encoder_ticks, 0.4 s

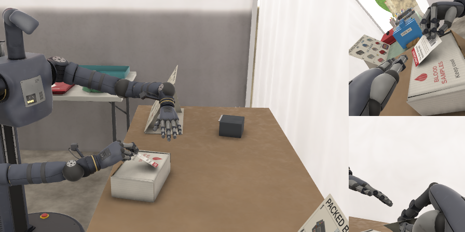R joints 36 36 -38 82 -24 23 100, 661 -116 917, 41 83 -38, 56 10 82, 0, tips 13 42 123, 21 49 125, 6 57 124, -10 43 55, -22 42 51. L joints 71 23 -56 58 93 -61 -37, 698 75 903, 6 -25 -97, -49 84 -25, 28, tips 56 -104 74, 26 -144 97, 5 -150 106, -18 -145 97, -40 -123 85. Torso joints 601. Base. Camera 1311 -1272 1516, -37 87 -33, 92 39 1
2460,2463,1610,2983,1780,2312,3191,0,13,42,123,21,49,125,6,57,124,-10,43,55,-22,42,51,2857,2313,1412,2713,3112,1350,1626,28,56,-104,74,26,-144,97,5,-150,106,-18,-145,97,-40,-123,85,601,0,0,2048

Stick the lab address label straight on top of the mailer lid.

2425,2461,1628,2993,1784,2320,3165,1,21,53,119,21,39,121,6,55,123,-10,44,55,-22,42,51,2848,2272,1435,2624,3147,1340,1515,28,56,-104,75,26,-143,97,5,-153,102,-18,-144,97,-40,-123,85,601,0,0,2048
